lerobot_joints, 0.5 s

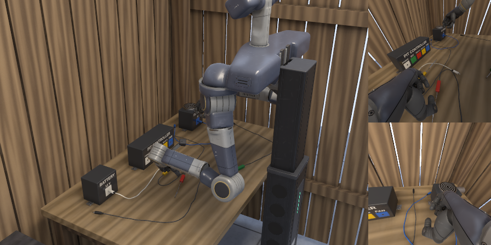R joints 105 43 -103 101 41 -44 42, 462 -343 132, 24 41 -88, 86 -50 0, 12, tips 17 28 107, 17 66 108, 6 44 74, -10 40 66, -21 39 60. L joints -46 -15 44 103 53 -75 -31, 326 87 80, -29 -36 -88, -78 63 0, 11, tips 18 -28 106, 17 -66 108, 6 -43 74, -10 -40 66, -22 -39 60. Torso joints 713. Base. Camera -475 1344 1048, 47 -77 -44, -86 -51 -1
{"right_j1.pos": 105.0, "right_j2.pos": 42.9, "right_j3.pos": -103.2, "right_j4.pos": 101.0, "right_j5.pos": 41.4, "right_j6.pos": -43.9, "right_j7.pos": 41.8, "right_grip.pos": 13, "right_thumb_x.pos": 17.2, "right_thumb_y.pos": 27.9, "right_thumb_z.pos": 106.6, "right_index_x.pos": 17.5, "right_index_y.pos": 66.1, "right_index_z.pos": 108.2, "right_middle_x.pos": 6.4, "right_middle_y.pos": 43.8, "right_middle_z.pos": 74.1, "right_ring_x.pos": -9.8, "right_ring_y.pos": 40.0, "right_ring_z.pos": 65.8, "right_little_x.pos": -21.1, "right_little_y.pos": 39.4, "right_little_z.pos": 59.7, "left_j1.pos": -45.8, "left_j2.pos": -14.9, "left_j3.pos": 43.7, "left_j4.pos": 102.6, "left_j5.pos": 52.7, "left_j6.pos": -75.4, "left_j7.pos": -31.0, "left_grip.pos": 11, "left_thumb_x.pos": 17.6, "left_thumb_y.pos": -28.3, "left_thumb_z.pos": 106.1, "left_index_x.pos": 17.4, "left_index_y.pos": -65.5, "left_index_z.pos": 107.7, "left_middle_x.pos": 6.4, "left_middle_y.pos": -43.0, "left_middle_z.pos": 73.6, "left_ring_x.pos": -10.1, "left_ring_y.pos": -40.4, "left_ring_z.pos": 66.2, "left_little_x.pos": -21.7, "left_little_y.pos": -39.1, "left_little_z.pos": 59.9, "t1.pos": 713.4, "forward.pos": 0.0, "left.pos": 0.0, "turn_left.pos": 0.0}

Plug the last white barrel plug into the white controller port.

{"right_j1.pos": 105.1, "right_j2.pos": 42.9, "right_j3.pos": -103.2, "right_j4.pos": 101.0, "right_j5.pos": 41.5, "right_j6.pos": -43.8, "right_j7.pos": 41.8, "right_grip.pos": 13, "right_thumb_x.pos": 17.2, "right_thumb_y.pos": 28.0, "right_thumb_z.pos": 106.6, "right_index_x.pos": 17.1, "right_index_y.pos": 66.6, "right_index_z.pos": 108.1, "right_middle_x.pos": 6.4, "right_middle_y.pos": 43.9, "right_middle_z.pos": 73.6, "right_ring_x.pos": -9.9, "right_ring_y.pos": 40.1, "right_ring_z.pos": 65.6, "right_little_x.pos": -21.7, "right_little_y.pos": 39.5, "right_little_z.pos": 59.2, "left_j1.pos": -50.5, "left_j2.pos": 1.9, "left_j3.pos": 46.0, "left_j4.pos": 92.8, "left_j5.pos": 43.6, "left_j6.pos": -91.5, "left_j7.pos": -44.2, "left_grip.pos": 12, "left_thumb_x.pos": 17.1, "left_thumb_y.pos": -28.1, "left_thumb_z.pos": 106.0, "left_index_x.pos": 17.3, "left_index_y.pos": -65.3, "left_index_z.pos": 107.6, "left_middle_x.pos": 6.4, "left_middle_y.pos": -43.1, "left_middle_z.pos": 73.5, "left_ring_x.pos": -10.1, "left_ring_y.pos": -40.5, "left_ring_z.pos": 66.3, "left_little_x.pos": -21.5, "left_little_y.pos": -39.1, "left_little_z.pos": 59.9, "t1.pos": 713.4, "forward.pos": 0.1, "left.pos": -0.1, "turn_left.pos": 0.0}
